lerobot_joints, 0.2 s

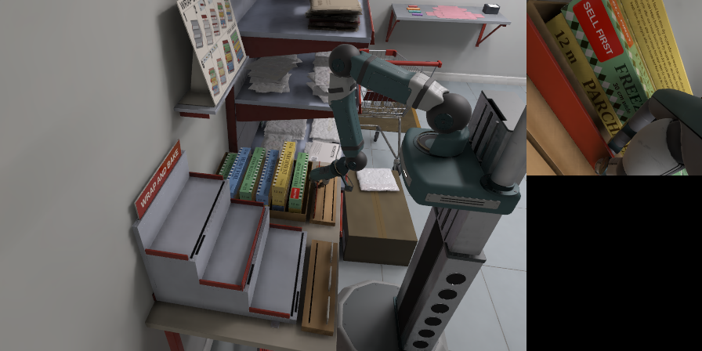R joints 25 70 132 -68 -32, 402 -161 898, 7 -38 -92, 100 1 7, 0, tips 15 37 124, 17 53 126, 7 44 71. Torso joints 865. Base. Camera 406 985 1845, 15 -77 -62, -98 -18 -1
{"j1.pos": 24.5, "j2.pos": 69.7, "j3.pos": 131.9, "j4.pos": -67.6, "j5.pos": -31.7, "grip.pos": 0, "thumb_x.pos": 15.1, "thumb_y.pos": 37.5, "thumb_z.pos": 124.3, "index_x.pos": 16.5, "index_y.pos": 52.5, "index_z.pos": 125.8, "middle_x.pos": 6.5, "middle_y.pos": 43.6, "middle_z.pos": 71.0, "t1.pos": 865.5, "forward.pos": 0.0, "left.pos": 0.0, "turn_left.pos": 0.0}

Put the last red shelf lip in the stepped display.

{"j1.pos": 24.5, "j2.pos": 67.1, "j3.pos": 133.9, "j4.pos": -67.0, "j5.pos": -31.7, "grip.pos": 0, "thumb_x.pos": 15.9, "thumb_y.pos": 42.9, "thumb_z.pos": 122.7, "index_x.pos": 17.4, "index_y.pos": 46.7, "index_z.pos": 124.0, "middle_x.pos": 6.5, "middle_y.pos": 43.6, "middle_z.pos": 68.0, "t1.pos": 865.5, "forward.pos": 0.0, "left.pos": 0.0, "turn_left.pos": 0.0}
